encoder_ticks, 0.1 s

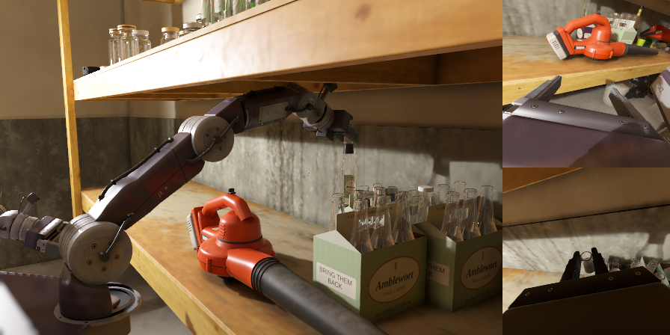R joints 42 44 36 24 35 155, 624 -611 1125, 82 -43 -38, -46 -89 0, 25. L joints 22 35 139 84 73 1, 368 43 856, 28 -91 -31, -96 -27 -8, 110. Torso joints 502. Camera -557 -625 1206, 96 24 -14, 24 -97 -1
2524,2554,2455,2320,2444,3806,25,2299,2449,3630,2998,2876,2062,110,502

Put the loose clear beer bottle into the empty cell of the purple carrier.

2525,2565,2441,2307,2441,3822,0,2299,2449,3630,2998,2876,2062,110,502
